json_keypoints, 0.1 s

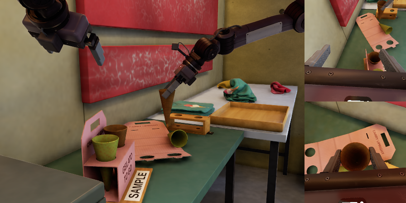R 523 -66 166, 57 38 -73, 56 -83 0, 59. L 483 368 320, 42 -73 -54, -90 -36 -23, 110. Base. Camera -16 790 334, 56 -80 -19, -82 -57 -1
{"right": {"points": [454.6, -111.6, 253.1, 500.3, -32.8, 165.5, 544.9, -98.4, 165.7]}, "left": {"points": [431.6, 455.1, 384.8, 423.8, 344.3, 305.6, 541.4, 391.0, 335.1]}, "base": [0.0, 0.0, 0.000]}

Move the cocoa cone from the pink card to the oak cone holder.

{"right": {"points": [469.1, -161.1, 265.6, 506.6, -78.6, 177.8, 557.1, -138.2, 178.0]}, "left": {"points": [431.5, 455.0, 384.8, 423.7, 344.3, 305.4, 541.3, 391.0, 335.1]}}
